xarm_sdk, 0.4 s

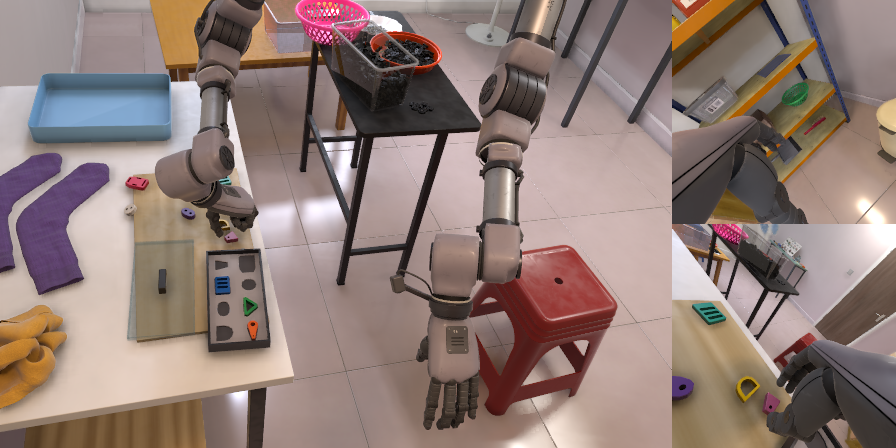R 212 -356 47, 0 0 -100, -52 85 0, 34, tips 15 22 125, 23 71 125, 5 71 126, -11 40 66, -27 38 59. L 622 -23 104, 0 0 -100, -100 0 0, 96, tips 15 12 123, 26 -105 124, 5 -106 125, -16 -106 122, -40 -102 103. Base. Camera 1082 -308 916, -71 14 -69, 8 99 12
right.set_servo_cartesian([212.5, -355.7, 47.5, -179.8, 0.1, -148.3])
right.set_gripper_position(298)
right.move_thumb(15.1, 22.3, 124.8)
right.move_index(22.6, 70.8, 125.5)
right.move_middle(5.0, 71.1, 125.6)
right.move_ring(-11.3, 40.2, 65.7)
right.move_little(-27.1, 37.8, 59.3)
left.set_servo_cartesian([621.7, -22.7, 104.0, -180.0, 0.0, -90.0])
left.set_gripper_position(850)
left.move_thumb(15.0, 12.0, 123.1)
left.move_index(25.9, -105.4, 124.4)
left.move_middle(5.0, -106.2, 125.3)
left.move_ring(-16.1, -106.3, 121.7)
left.move_little(-39.7, -102.0, 103.2)
base.move(0.0, 0.0, 0.0)

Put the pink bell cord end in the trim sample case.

right.set_servo_cartesian([211.2, -355.8, 43.0, -179.9, 0.1, -148.4])
right.set_gripper_position(299)
right.move_thumb(15.2, 22.2, 124.8)
right.move_index(22.9, 70.8, 125.5)
right.move_middle(5.0, 71.2, 125.6)
right.move_ring(-11.5, 40.1, 65.3)
right.move_little(-27.3, 37.7, 58.6)
left.set_servo_cartesian([622.1, -22.6, 104.0, -180.0, 0.0, -90.0])
base.move(0.2, 0.0, 0.0)
